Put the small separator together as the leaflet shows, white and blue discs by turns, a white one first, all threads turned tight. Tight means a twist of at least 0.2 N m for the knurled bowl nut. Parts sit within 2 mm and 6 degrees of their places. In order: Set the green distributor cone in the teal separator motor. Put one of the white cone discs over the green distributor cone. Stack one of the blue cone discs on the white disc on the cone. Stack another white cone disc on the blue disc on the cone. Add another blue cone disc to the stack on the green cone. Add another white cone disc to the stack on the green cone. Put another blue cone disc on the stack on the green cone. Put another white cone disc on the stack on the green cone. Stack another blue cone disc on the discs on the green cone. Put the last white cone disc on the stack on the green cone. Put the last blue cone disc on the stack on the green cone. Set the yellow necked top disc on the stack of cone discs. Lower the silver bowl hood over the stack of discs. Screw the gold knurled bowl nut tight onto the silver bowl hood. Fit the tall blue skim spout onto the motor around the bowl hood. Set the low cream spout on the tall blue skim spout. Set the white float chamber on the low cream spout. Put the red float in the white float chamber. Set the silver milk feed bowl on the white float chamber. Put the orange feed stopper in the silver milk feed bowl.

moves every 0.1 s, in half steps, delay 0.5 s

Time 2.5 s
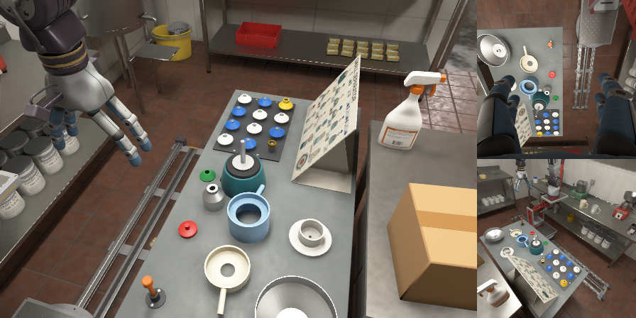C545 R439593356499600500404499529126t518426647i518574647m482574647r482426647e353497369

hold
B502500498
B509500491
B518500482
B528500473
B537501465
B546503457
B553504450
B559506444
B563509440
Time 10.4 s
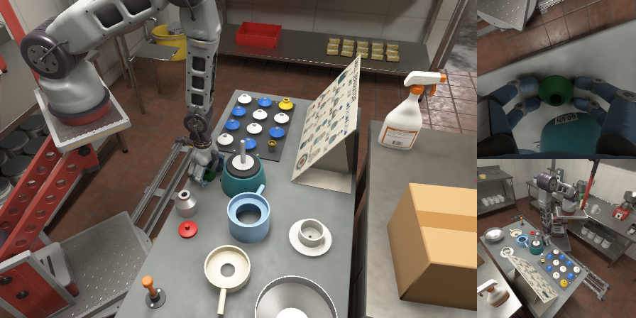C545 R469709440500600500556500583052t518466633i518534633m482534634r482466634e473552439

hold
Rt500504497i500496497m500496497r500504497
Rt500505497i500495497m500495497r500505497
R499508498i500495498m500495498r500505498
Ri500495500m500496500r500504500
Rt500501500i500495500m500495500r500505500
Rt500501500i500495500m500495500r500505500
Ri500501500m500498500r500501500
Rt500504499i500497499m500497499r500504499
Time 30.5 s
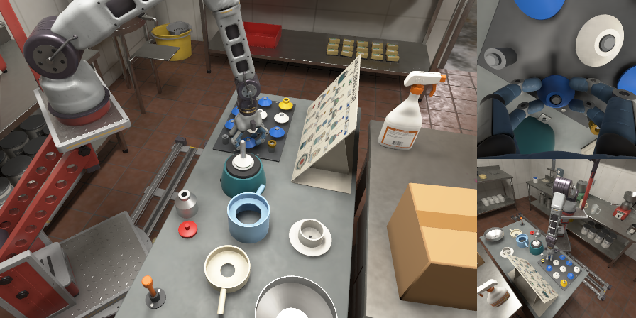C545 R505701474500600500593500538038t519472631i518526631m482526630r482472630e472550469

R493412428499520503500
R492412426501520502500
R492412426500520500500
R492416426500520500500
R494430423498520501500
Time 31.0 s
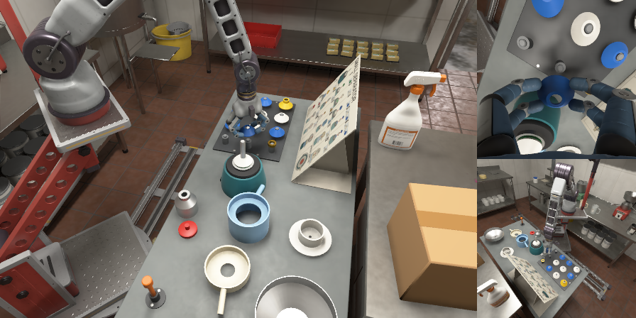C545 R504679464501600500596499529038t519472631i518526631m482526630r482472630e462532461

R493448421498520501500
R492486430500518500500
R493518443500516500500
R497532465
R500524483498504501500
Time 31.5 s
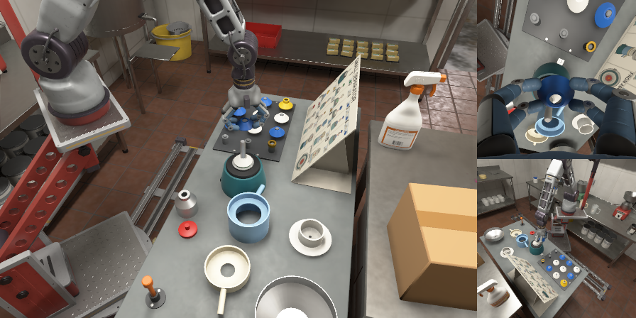C545 R501657444500600500599500511038t519472631i518526631m482526630r482472630e447518449

R500514494
hold
hold
hold
R500522500
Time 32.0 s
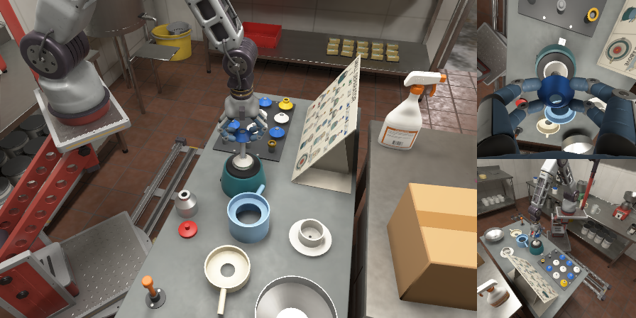C545 R500659432500600500600500500038t519472631i518526631m482526630r482472630e448519441

R500542500t500504498m500496499
R500544500
R500530500
R500538500
R500552500
R500560500
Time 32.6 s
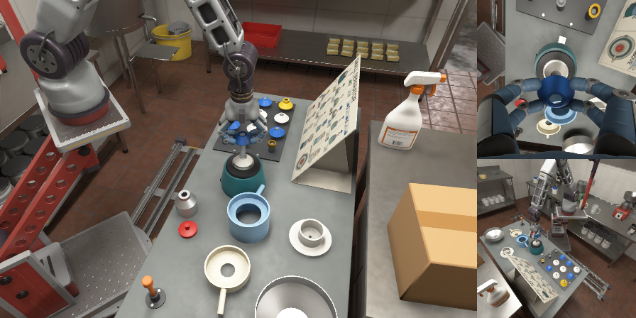C545 R500663431500600500600500500038t519472631i518526631m482526630r482472630e451522441

R500558500
R500540500
R500520500
R500506500
hold
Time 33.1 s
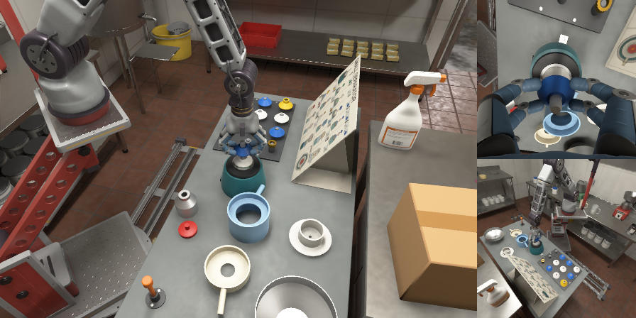C545 R500675431500600500600500500038t519472631i518526631m482526631r482472630e458530439

hold
R500500500t500502499i500498499m500498499r500502499
R500498500t500500501i500499500m500499500r500501500
Rt500499500i500501500m500501500r500499500
R500494500
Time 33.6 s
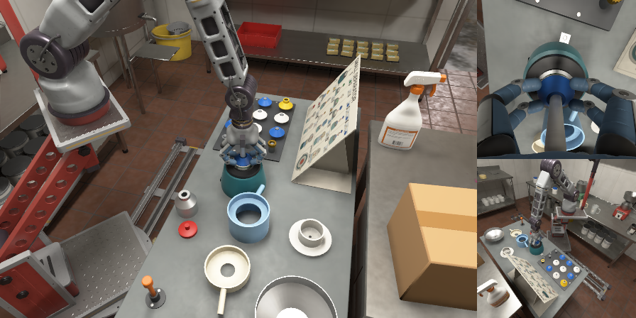C545 R500682431500600500600500500038t519472630i518526631m482526631r482472630e461534439

R500490500t500499500i500501500m500502500r500499500
R500486500t500498500i500502500m500502500r500498500
R500482500t500494502i500506500m500506500r500494503
R500474500t500492506i500510506m500509506r500490508
R501452502t500495506i500509507m500508507r500493508
R500432506r500497504
R503428525500494500500i500501502
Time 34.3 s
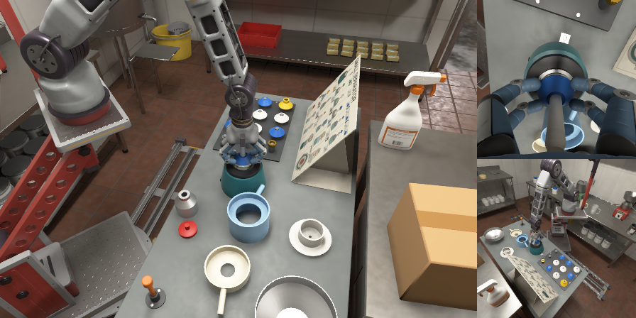C545 R500680431500600500600500500041t519471631i518527631m482527631r482471630e460532439

R509440546500488500500t500499501
R513470572500480500500t499500500
R516500590501476502500
R519526602501474502500t500499500
R517538603500472500500
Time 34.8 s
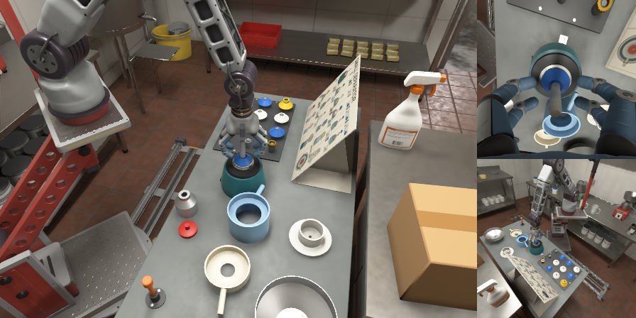C545 R500668432500600500600500500059t519463637i518538638m482537637r482462638e452523442

R517542603502472499500
R518542600502472499500
R518542600502474499500
R516544601500474500500
R516546597500474500500
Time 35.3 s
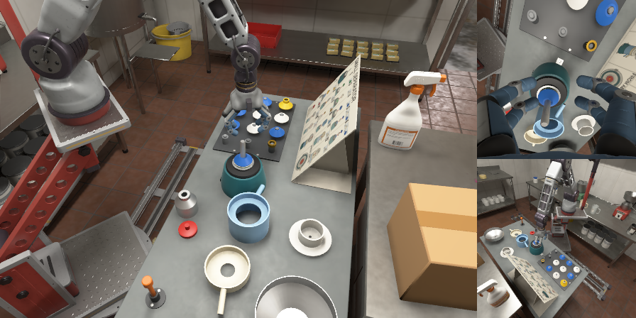C545 R504666454499600499598501520059t518463638i518538638m482537638r482463638e455525456

R516550590502476499500
R511556573502480499500
R507560551502486499500
R505550528
R503534512500498500500
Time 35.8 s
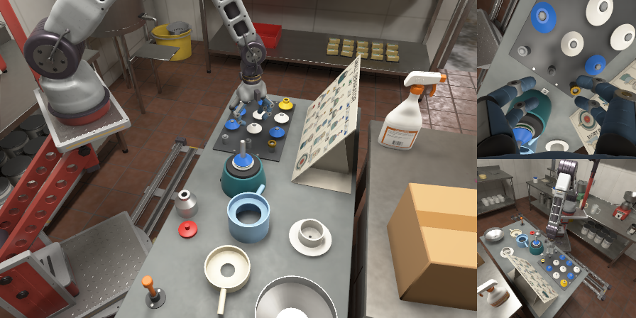C545 R508677480500600499590501543059t519462638i518538638m482537638r482463638e462535473

R501516502
hold
hold
hold
R500524500
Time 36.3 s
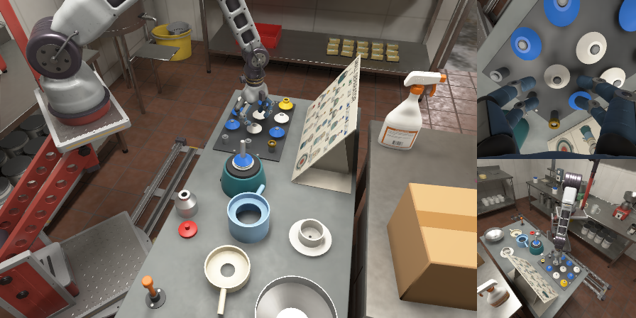C545 R511691495500600500584500555059t519462638i518538638m482537638r482463638e467546482

R501548502
R501556502
R498542501
R499530498
R500520500
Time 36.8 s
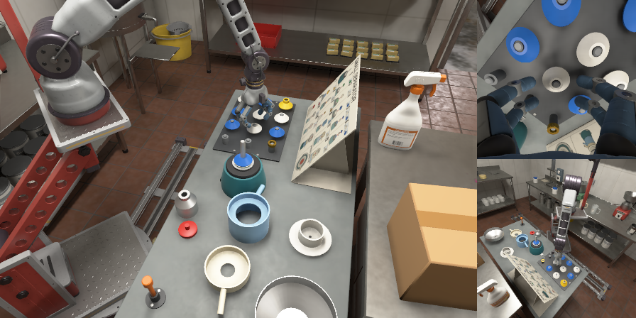C545 R511693495500600500584500555059t519462638i518538638m482537638r482463638e468548482

hold
R500502500
hold
hold
Rt500502498i500498498m500498498r500502498
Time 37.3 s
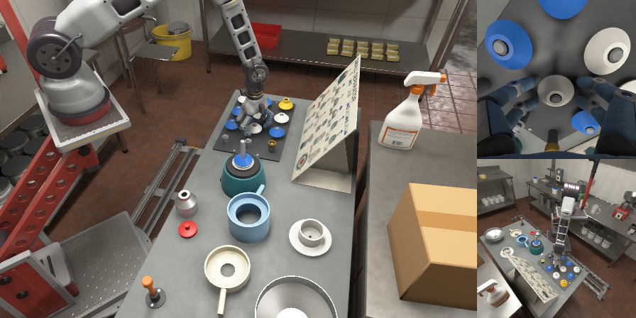C545 R511704495499600500584501555059t519462638i518537638m482537638r482463638e472557483

Rt500505493i500495493m500495493r500505493
Ri500495493
Ri500496495m500496495r500504495
Rt500501498i500495498m500496498r500504498
Rt500501500i500495500m500496500r500505500
Rt500502500i500495500m500495500r500505500
Rt500503500i500495500m500495500r500502500
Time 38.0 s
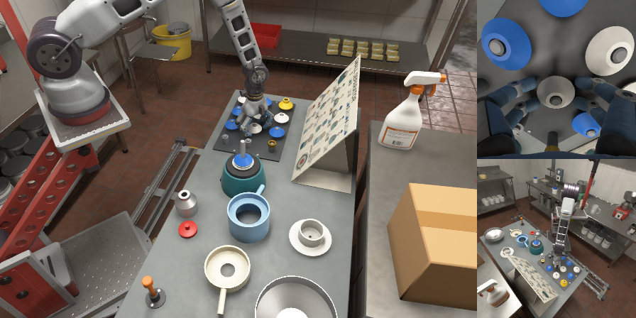C545 R511704495500600500584500555050t519467632i518533632m482532632r482467632e472557483

Rt500504500i500501500m500500499r500500499
Rt500499501i500499500m500499500r500501500
Rt500501500i500496498m500496498r500505498
Rt500501500i500493498m500493498r500507498
Rt500502499
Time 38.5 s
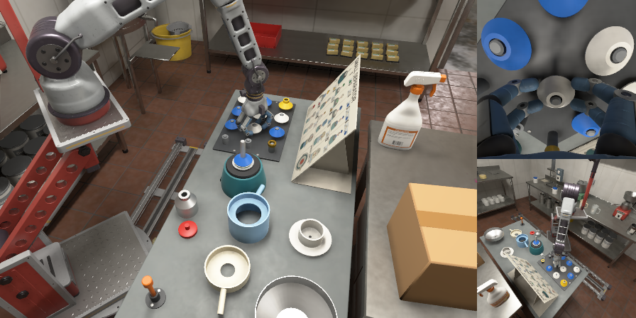C545 R511704495500600500584500555042t519469631i518528631m482528631r482471631e472557483

R500496500m500495499
R500486500i500495499
R500466500
R500444496
R496426480500506500500
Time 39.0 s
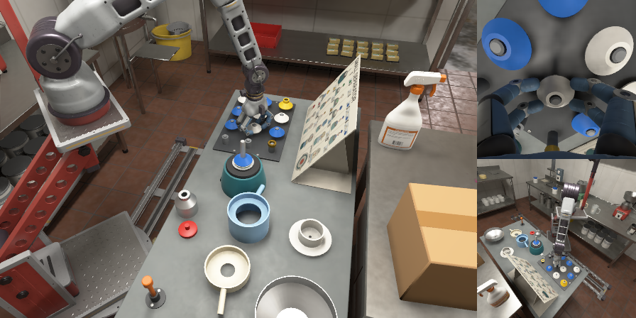C545 R511704495500600500584500555041t519470631i518526630m482526630r482472630e472557483

R494416462500514500500
R490418437500522500500
R487426417500530500500
R484432405500534500500
R484434403500534500500
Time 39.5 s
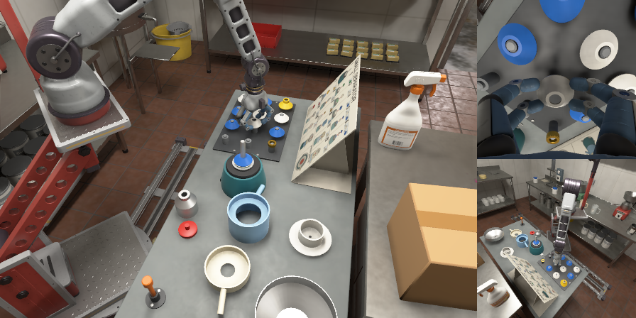C545 R511693493500600500584500554041t519470631i518526630m482526630r482472630e468548481

R484436403500534500500
R484436403498534501500
R484436403499534503500
R484436403501534502500
R486444403500536500500
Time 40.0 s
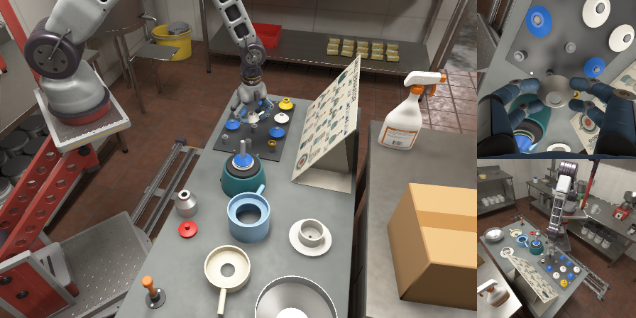C545 R507674472501600500595499530041t519470631i518526630m482526630r482472630e459530466

R484458405498534501500
R486490415498530501500
R488518432498524501500
R492528458500514500500
R496524480500508500500
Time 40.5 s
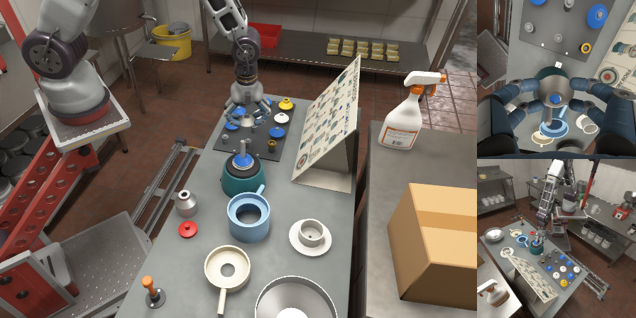C545 R503657447500600501600500499041t519470631i518526630m482526630r482472630e448518450

hold
hold
R500500500
hold
hold
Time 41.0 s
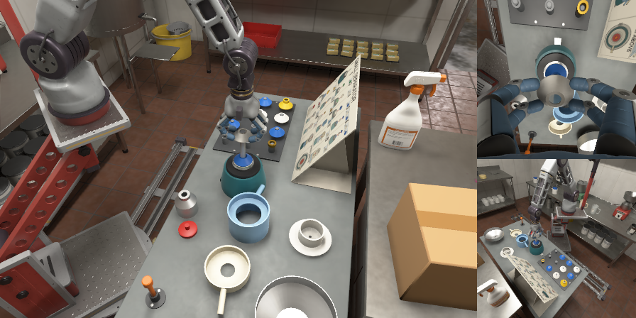C545 R500659432500600501598500480041t519470631i518526630m482526630r482472630e448519441

hold
R500522500
R499542498
R499542498
R499530498
R500536500
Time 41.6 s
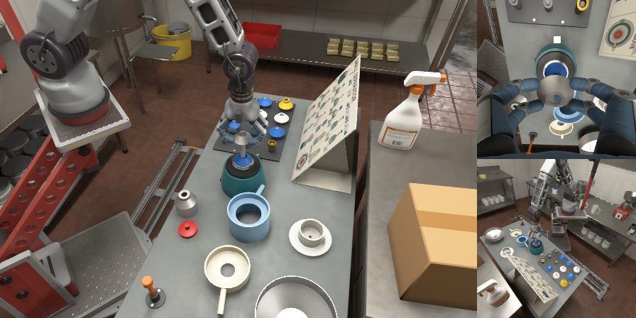C545 R500660431500600500598500480041t519470631i518526630m482526630r482472630e448520441

R500548500
R500556500
R500554500
R500538500
R500520500
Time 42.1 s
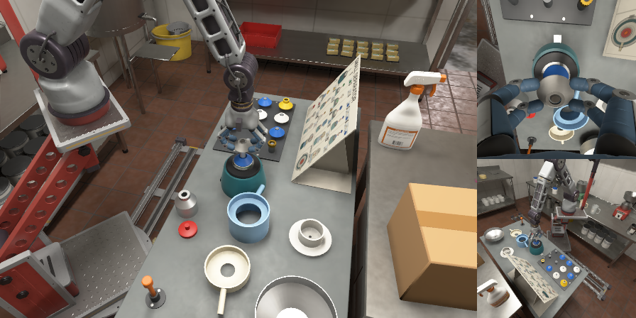C545 R500668431500600500598500480041t519470631i518526630m482526630r482472630e454526440

hold
Rt500503499i500495498m500496499r500505499
hold
hold
hold
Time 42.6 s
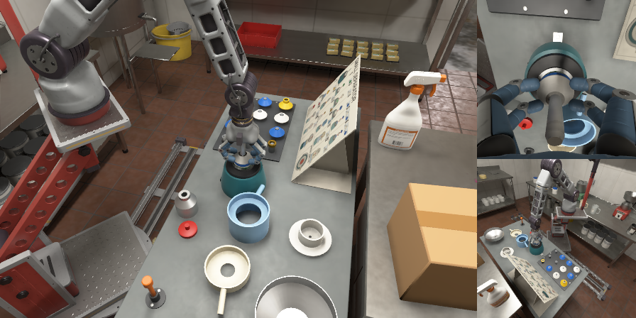C545 R500681431500600500598500480041t519470631i518526630m482526630r482472630e461533438

Rt500501499i500498499m500498499r500503499
R500498500t500500499i500499500m500499500r500501500
R500496500t500499500i500501500m500501500r500499500
R500494500
R500492500t500498500i500502500m500502500r500498500
R500488500t500498500i500502500m500502500r500498500
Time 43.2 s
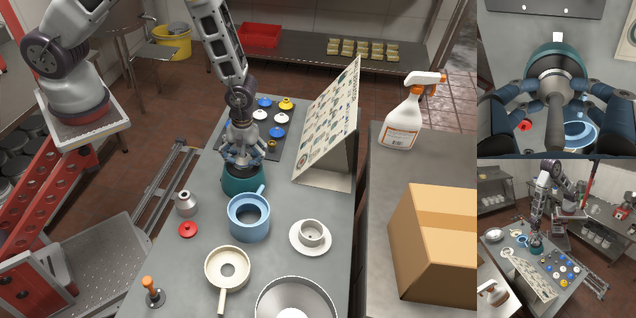C545 R500681431500600500598500480041t519470631i518526630m482526630r482472631e461533438

R500482500t500495504i500506502m500506501r500495504
R501472502t500493508i500510508m500510507r500492508
R502448506t500496506i500509508r500494506
R506426510t500499503i500505505
R513416523t500499502m500501502
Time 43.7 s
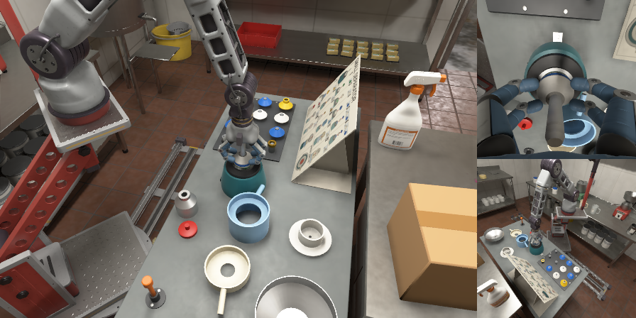C545 R500679431500600500598500480044t519468630i518528630m482528631r482470631e460532439

R521422537
R530452555t499500500
R539490566t500501499
R543530578t500501499
R545550581
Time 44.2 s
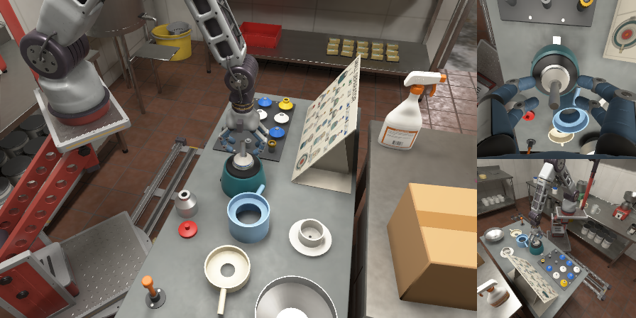C545 R502664433500600500598500480060t519462638i518538638m482538638r482463637e452522442

R546562585
R546562585
R546562585
R545562583
R545562583
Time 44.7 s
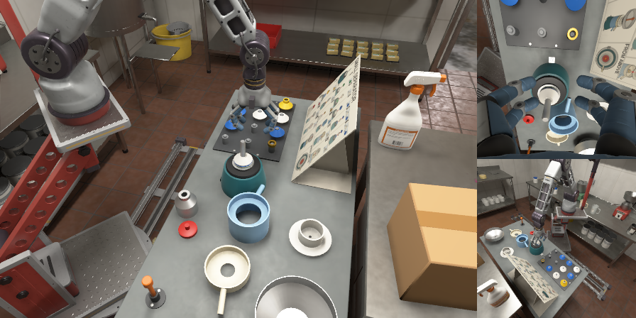C545 R511664451500600500598500480059t519463638i518538638m482537638r482463637e456525453

R545562581
R543558576
R537552567
R525536548
R515522528
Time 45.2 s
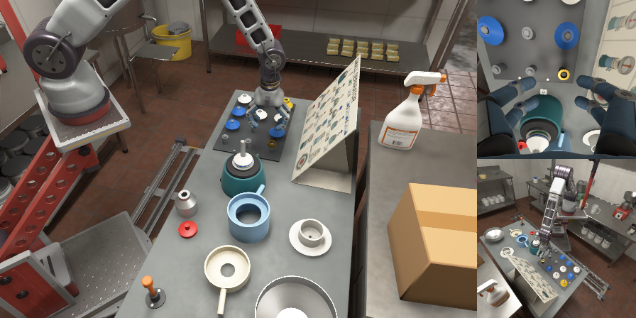C545 R523680473499600500598500480059t519463638i518538638m482537638r482463637e468542466

R507510512
hold
hold
hold
hold
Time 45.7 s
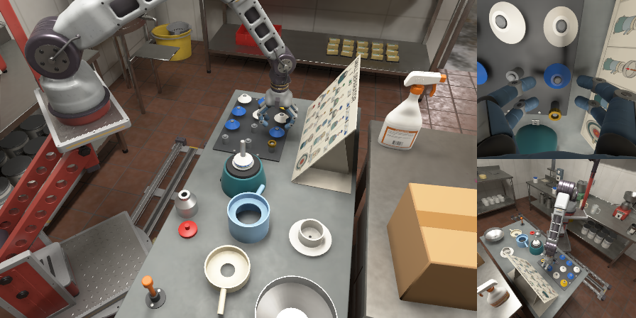C545 R532691488500600500598500480059t519463638i518538638m482537638r482463637e474556476

hold
R501526497
R501550497
R500556500
R500542500
R500530500
R500520500
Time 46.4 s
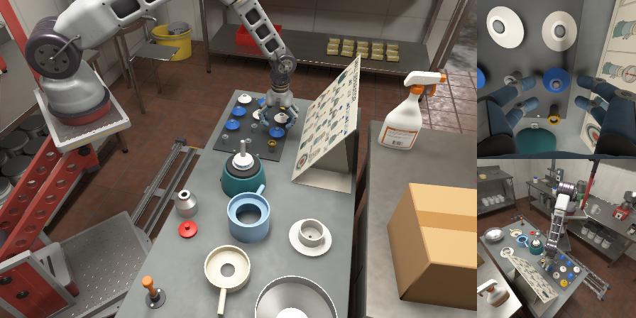C545 R532692489500600500598500480059t519463638i518538638m482537638r482463637e474558476

hold
hold
hold
R500500500
Rt500501498i500498498m500498498r500502498
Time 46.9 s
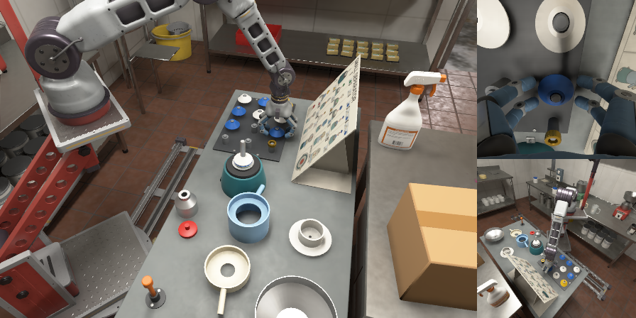C545 R532703489500600500598500480059t519463638i518538638m482537638r482463637e477566476

Rt500505493i500495493m500495493r500505493
Rt500505494i500495493
Ri500496495m500496495r500505496
Rt500501498i500495498m500496498r500505499
Rt500501499i500495499m500496499
Rt500502500m500495500r500505500
Rt500503500i500498500m500495500r500501500
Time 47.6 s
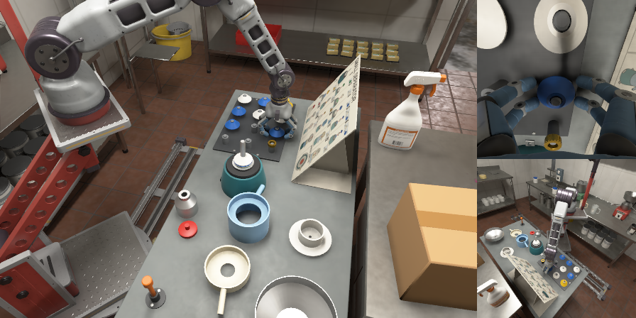C545 R532704489500600500598500480052t519466634i518534634m482534634r482466633e477566477

Rt500504500i500500499m500499500
Ri500501500m500501500
Ri500498499m500498499r500503499
Rt500503499i500493499m500493498r500506498
Rt500504498i500492498m500492497r500507497
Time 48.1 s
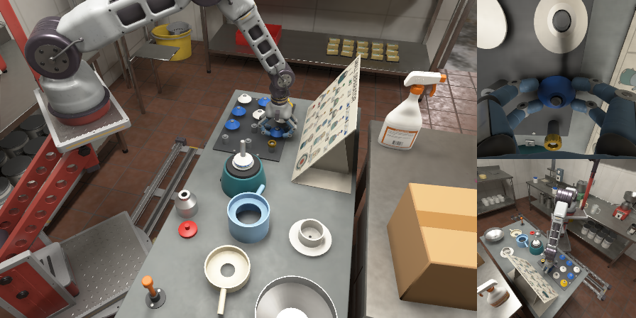C545 R532704489500600500598500480044t519469631i518529631m482528631r482471631e477566477

R500494500i500494498m500493498r500506498
R500488500
R500464500
R499442498
R494420491
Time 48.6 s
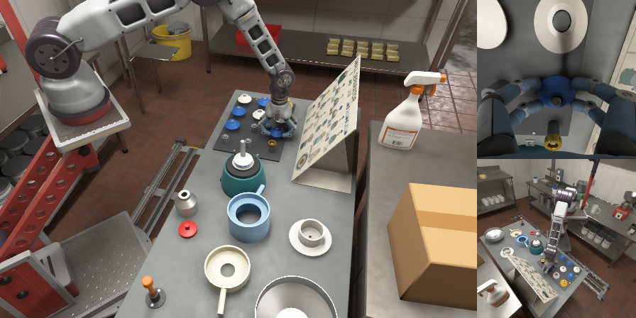C545 R532704489500600500598500480040t519472631i518527630m482527630r482472631e477566477

R489410478
R477410457
R464420437
R457426422
R455430417
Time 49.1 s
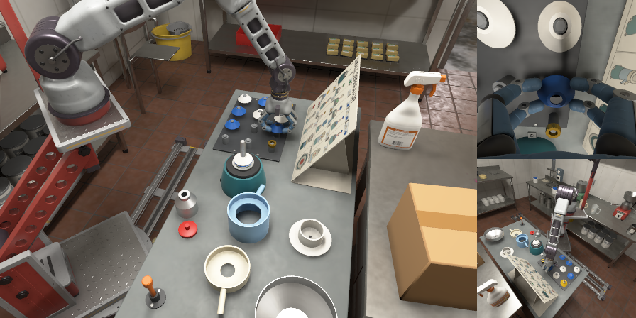C545 R532695488500600500598500480039t519472630i518527630m482526630r482473630e474556475

R454432415
R453432413
R451432414
R452432416
R452434416
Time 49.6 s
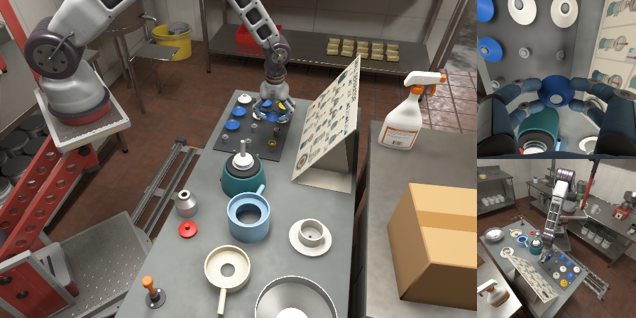C545 R524673474500600500598500480039t519472630i518527630m482526630r482473630e464536465

R454440415
R455464419
R461494427
R470532445
R480558465
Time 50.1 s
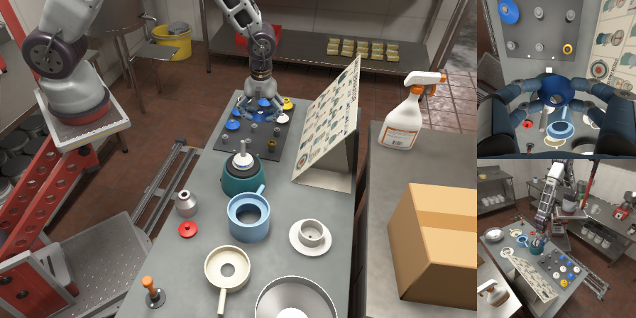C545 R511655451501600501598500480039t519472630i518527630m482526630r482473630e449519451

R489556483
R494534491r500504499
R497514497
R500506500
hold
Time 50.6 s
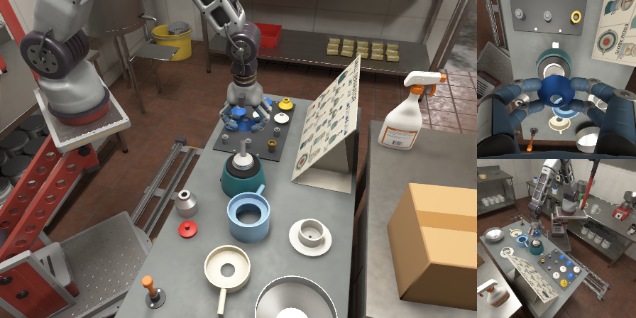C545 R501653433500600501598500480039t519472630i518527630m482526630r482473630e446517442

hold
R500520500
R499542498
R499542498
R500530500
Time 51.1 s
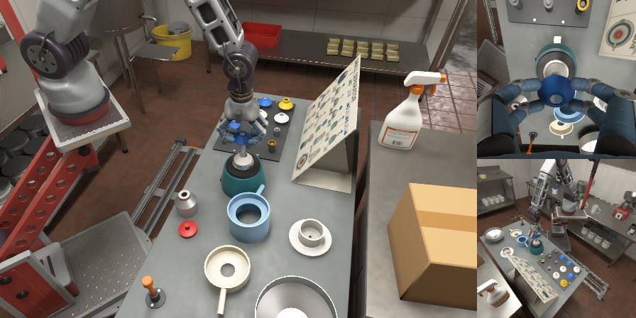C545 R500660431500600500598500480039t519472630i518527630m482526630r482473630e448520441

R500534500
R500546500
R498552501
R498550501
R500534500
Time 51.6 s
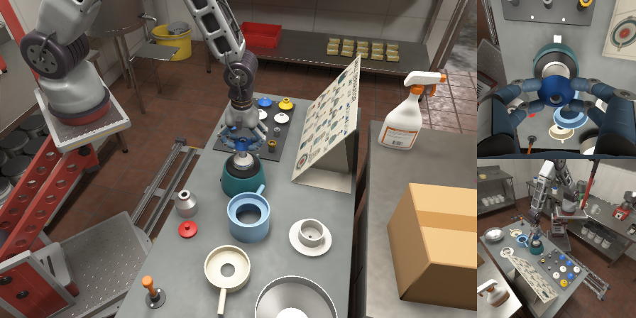C545 R500667431500600500598500480039t519472630i518527630m482526630r482473630e453524440

R500518500
R500506500
hold
hold
hold
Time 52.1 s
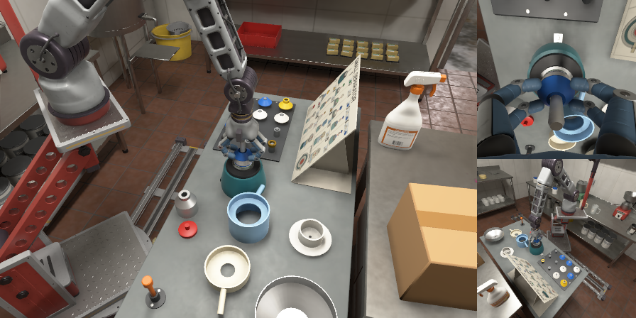C545 R500679431500600500598500480039t519472630i518527630m482526630r482473630e460532439

Rt500503499i500497499m500496499
R500498500t500501500i500499500m500498500r500501500
R500496500t500499500i500501500m500501500r500499500
R500494500
R500492500t500498500i500501500m500501500r500499500
R500488500i500501500m500501500r500499500
R500482500t500497500i500503500m500503500r500497500
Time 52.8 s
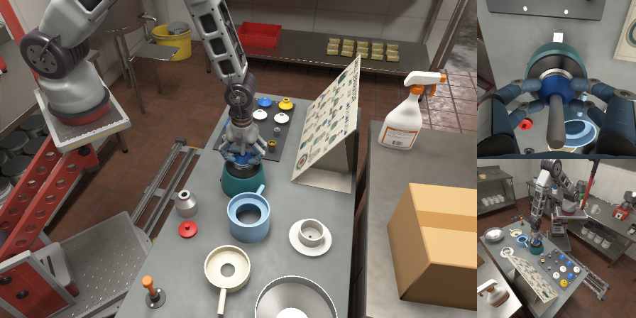C545 R500680431500600500598500480039t519472630i518527630m482526630r482473630e460532439

R500472500t500494504i500508504m500508504r500492504
R502452506t500493507i500509508m500510508r500491508
R503438514
R508444538t500499503
R513464561t500499501m500500501r500500501
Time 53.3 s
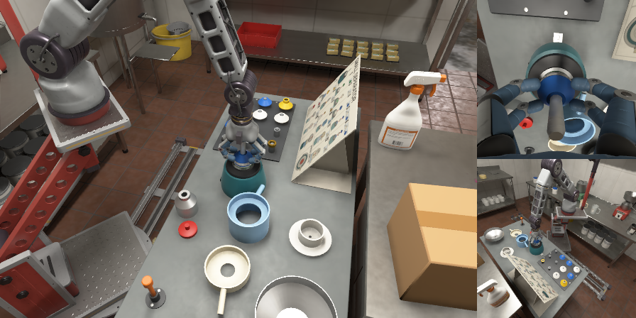C545 R500678431500600500598500480042t519470630i518528630m482527631r482471631e459530439

R519494587
R520518600t499500500
R521532608t500500501
R523532607
R522534605
